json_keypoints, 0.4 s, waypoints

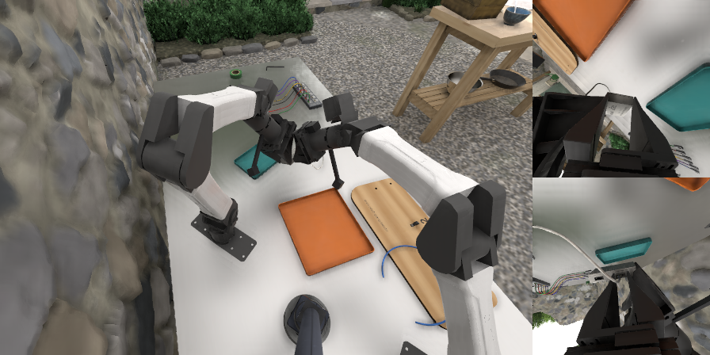R 349 226 102, 2 76 -65, -99 9 8, 19. L 322 261 92, 41 -43 -80, 6 89 -45, 39. Camera -99 42 637, 50 34 -80, 56 -83 0
{"right": {"points": [347.1, 134.8, 179.7, 368.3, 224.4, 100.3, 329.8, 227.9, 103.4]}, "left": {"points": [272.2, 312.9, 188.3, 323.4, 287.2, 78.8, 320.1, 234.6, 105.6]}}

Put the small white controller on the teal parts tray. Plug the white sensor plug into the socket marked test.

{"right": {"points": [351.1, 111.0, 206.6, 382.5, 196.9, 123.7, 325.2, 203.2, 128.7]}, "left": {"points": [272.8, 328.4, 186.6, 327.6, 308.0, 78.9, 325.0, 262.5, 97.5]}}
